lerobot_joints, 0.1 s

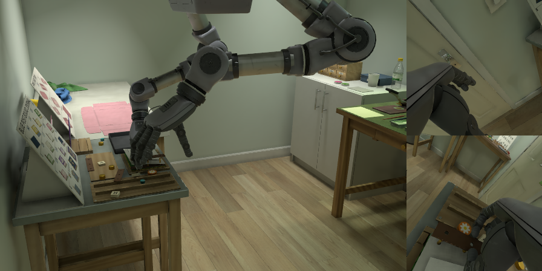R joints -35 8 106 47 -67 -91, 146 -205 44, 0 0 -100, 19 98 0, 9, tips 15 28 109, 22 59 110, 5 45 63, -12 43 56, -28 41 51. L joints -56 26 143 -1 -51 26, 217 314 266, 0 0 -100, -100 0 0, 96, tips 15 12 123, 26 -105 124, 5 -106 125, -16 -106 122, -40 -102 103. Torso joints 784. Base. Camera 412 1089 595, -33 -88 -33, -94 35 0
{"right_j1.pos": -35.0, "right_j2.pos": 7.9, "right_j3.pos": 106.5, "right_j4.pos": 46.5, "right_j5.pos": -67.4, "right_j6.pos": -91.5, "right_grip.pos": 10, "right_thumb_x.pos": 14.9, "right_thumb_y.pos": 27.8, "right_thumb_z.pos": 109.2, "right_index_x.pos": 22.0, "right_index_y.pos": 59.4, "right_index_z.pos": 109.6, "right_middle_x.pos": 5.0, "right_middle_y.pos": 44.8, "right_middle_z.pos": 63.1, "right_ring_x.pos": -11.8, "right_ring_y.pos": 43.3, "right_ring_z.pos": 55.8, "right_little_x.pos": -27.8, "right_little_y.pos": 40.5, "right_little_z.pos": 50.8, "left_j1.pos": -55.5, "left_j2.pos": 25.6, "left_j3.pos": 143.1, "left_j4.pos": -1.4, "left_j5.pos": -50.9, "left_j6.pos": 26.4, "left_grip.pos": 100, "left_thumb_x.pos": 15.0, "left_thumb_y.pos": 12.0, "left_thumb_z.pos": 123.1, "left_index_x.pos": 25.9, "left_index_y.pos": -105.4, "left_index_z.pos": 124.4, "left_middle_x.pos": 5.0, "left_middle_y.pos": -106.2, "left_middle_z.pos": 125.3, "left_ring_x.pos": -16.1, "left_ring_y.pos": -106.3, "left_ring_z.pos": 121.7, "left_little_x.pos": -39.7, "left_little_y.pos": -102.0, "left_little_z.pos": 103.2, "t1.pos": 784.1, "forward.pos": 0.0, "left.pos": 0.0, "turn_left.pos": 0.0}

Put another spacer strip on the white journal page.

{"right_j1.pos": -34.5, "right_j2.pos": 8.3, "right_j3.pos": 105.1, "right_j4.pos": 46.7, "right_j5.pos": -66.8, "right_j6.pos": -92.4, "right_grip.pos": 0, "right_thumb_x.pos": 16.2, "right_thumb_y.pos": 34.0, "right_thumb_z.pos": 107.4, "right_index_x.pos": 21.0, "right_index_y.pos": 54.1, "right_index_z.pos": 107.0, "right_middle_x.pos": 5.0, "right_middle_y.pos": 44.8, "right_middle_z.pos": 63.1, "right_ring_x.pos": -11.7, "right_ring_y.pos": 43.4, "right_ring_z.pos": 55.9, "right_little_x.pos": -27.6, "right_little_y.pos": 40.6, "right_little_z.pos": 50.8, "left_j1.pos": -55.5, "left_j2.pos": 25.7, "left_j3.pos": 143.1, "left_j4.pos": -1.4, "left_j5.pos": -50.9, "left_j6.pos": 26.6, "left_grip.pos": 100, "left_thumb_x.pos": 15.0, "left_thumb_y.pos": 11.9, "left_thumb_z.pos": 123.1, "left_index_x.pos": 25.9, "left_index_y.pos": -105.4, "left_index_z.pos": 124.4, "left_middle_x.pos": 5.0, "left_middle_y.pos": -106.2, "left_middle_z.pos": 125.3, "left_ring_x.pos": -16.1, "left_ring_y.pos": -106.3, "left_ring_z.pos": 121.7, "left_little_x.pos": -39.7, "left_little_y.pos": -102.0, "left_little_z.pos": 103.2, "t1.pos": 784.1, "forward.pos": 0.0, "left.pos": 0.0, "turn_left.pos": 0.0}
